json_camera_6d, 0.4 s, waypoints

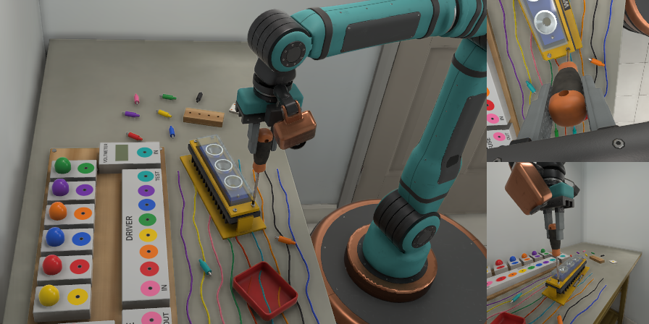R 36 -33 1182, -10 75 65, 95 -13 30, 30. Camera 971, 10 -75 -65
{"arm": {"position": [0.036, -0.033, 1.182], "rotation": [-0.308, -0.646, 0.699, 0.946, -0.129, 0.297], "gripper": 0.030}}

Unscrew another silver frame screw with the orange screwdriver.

{"arm": {"position": [0.036, -0.033, 1.183], "rotation": [-0.495, -0.606, 0.622, 0.863, -0.261, 0.433], "gripper": 0.021}}
